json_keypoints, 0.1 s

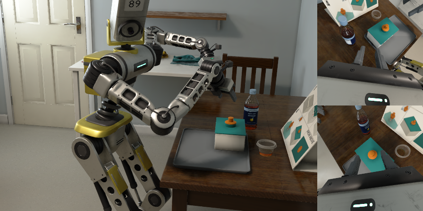R 439 157 231, 17 69 -71, 97 -24 0, 60. L 320 404 234, 60 -42 -68, -57 -82 0, 30. Base. Camera 886 -1437 736, -41 85 -32, 90 44 1
{"right": {"points": [418.4, 74.3, 315.3, 400.2, 166.3, 230.5, 477.6, 147.3, 230.6]}, "left": {"points": [248.7, 454.5, 316.1, 306.1, 383.2, 234.5, 334.9, 424.4, 234.3]}, "base": [0.0, 0.0, 0.000]}

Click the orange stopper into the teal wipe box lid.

{"done": true}
